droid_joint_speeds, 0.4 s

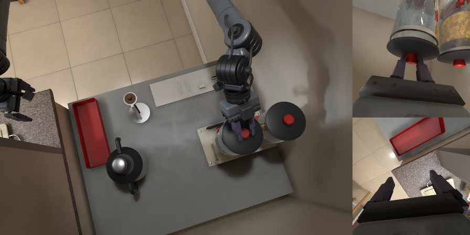R joints 14 -6 -29 92 10 -107 89, 462 -28 329, 1 1 -100, 93 36 1, 94. L joints -25 23 52 111 -44 -52 61, 335 674 410, 52 49 -70, -68 73 0, 30. Torso joints 698. Base. Camera 502 518 1111, -20 -7 -98, -33 95 0

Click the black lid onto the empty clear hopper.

[0.00, 0.00, 0.00, 0.00, 0.00, 0.00, 0.00, 0.00, -0.03, -0.02, -0.07, -0.05, 0.17, 0.04, -0.12, 1.00, 0.000, 0.000, 0.000, 0.000]
